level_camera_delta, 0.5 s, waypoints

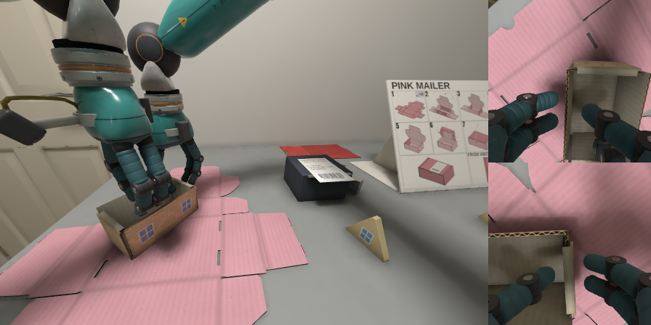R -138 187 301, -1 100 1, 52 0 85, 26, tips 0 -22 145, 12 21 145, -12 21 146. L -151 146 194, 0 100 0, -85 0 53, 21, tips 0 20 145, 12 -18 146, -12 -18 146. Base. Head -45 25. Camera 1049, 0 42 91, 100 0 0

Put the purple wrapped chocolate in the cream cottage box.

R501462499500500500505t500498500i500503501m500503501 L500487500500500500504t500502501i500498500m500497501 B500500500
